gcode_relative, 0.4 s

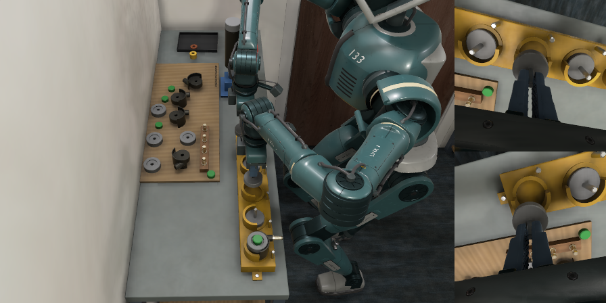R 386 35 129, 0 -1 -100, 0 100 -1, 6. L 369 212 127, 0 -1 -100, 0 100 -1, 7. Base. Camera 454 949 1049, -2 -66 -75, -100 2 0

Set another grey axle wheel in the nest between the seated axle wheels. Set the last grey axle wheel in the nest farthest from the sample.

T1 G91 G1 X-17.1 Y3.8 Z-12.5 A0.0 B0.0 C0.0 S0.4
T2 G91 G1 X-1.5 Y3.4 Z-10.7 A0.0 B0.0 C0.0 S0.0
